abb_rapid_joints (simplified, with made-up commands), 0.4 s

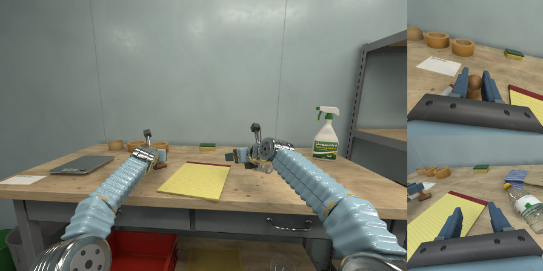R joints -21 34 -1 49 -2 34 162, 753 -53 988, 84 42 -34, 44 -90 0, 56. L joints -3 42 11 39 128 -27 24, 836 275 967, 97 10 -21, 10 -100 -1, 30. Torso joints 249. Camera 67 9 1207, 98 9 -20, 9 -100 0
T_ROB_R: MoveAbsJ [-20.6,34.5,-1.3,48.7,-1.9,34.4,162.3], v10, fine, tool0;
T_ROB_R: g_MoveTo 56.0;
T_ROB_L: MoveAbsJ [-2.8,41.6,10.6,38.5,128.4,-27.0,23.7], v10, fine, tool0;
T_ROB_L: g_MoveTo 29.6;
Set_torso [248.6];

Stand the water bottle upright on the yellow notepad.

T_ROB_R: MoveAbsJ [-15.7,30.1,1.9,54.6,1.3,31.4,157.1], v60, fine, tool0;
T_ROB_R: g_MoveTo 94.0;
T_ROB_L: MoveAbsJ [-2.8,41.6,10.6,38.5,128.4,-27.1,23.6], v10, fine, tool0;
T_ROB_L: g_MoveTo 0.0;
